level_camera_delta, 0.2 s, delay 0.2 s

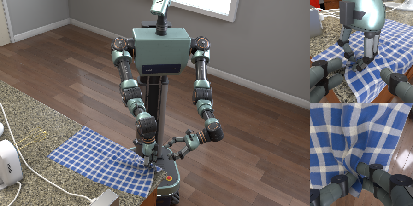R 41 1097 1083, 11 99 -3, 38 -1 92, 0, tips 0 -14 145, 12 1 146, -12 5 147. L 126 1031 1114, -90 38 -20, -22 0 98, 50, tips 0 34 145, 12 -33 147, -12 -33 147. Camera 2061, 3 56 83, 100 -6 0

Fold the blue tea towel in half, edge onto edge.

R500468509493491486500t500511495i500492496m500490496 L500500500500500500501t500500500i500500500m500500500
